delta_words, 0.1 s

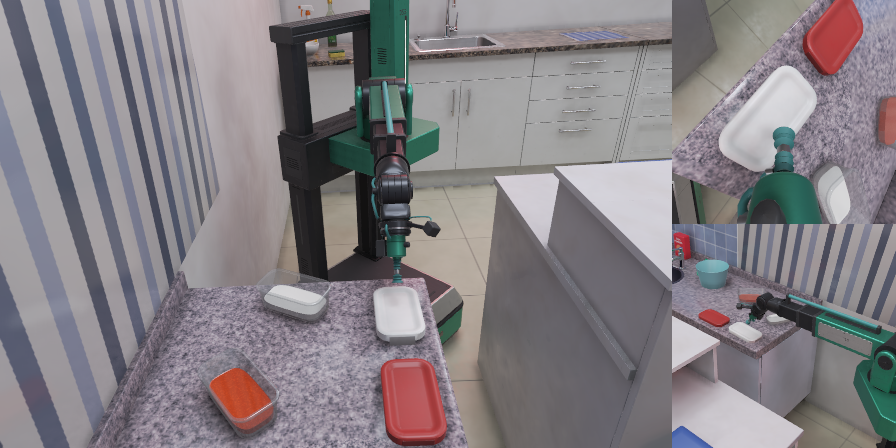R 91 595 797, -3 83 -56, -51 -50 -70, 40. Camera 673, -3 49 87, 100 6 0

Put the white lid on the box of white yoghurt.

R down 1 near 1 tipaway 0
